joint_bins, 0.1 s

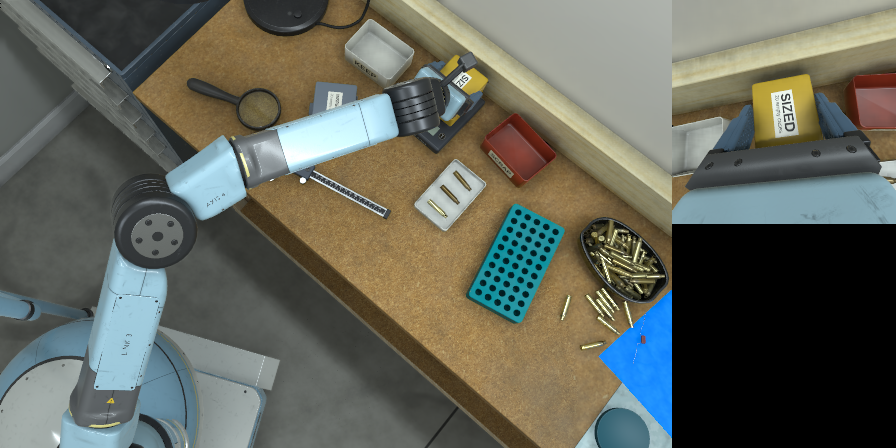R joints -90 55 -58 65 -107 -40 -39, 602 867 93, 34 66 -67, 89 -46 0, 83. Camera 513 283 1110, -6 24 -97, 96 27 1

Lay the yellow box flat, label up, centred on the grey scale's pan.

128 128 128 128 128 128 128 255
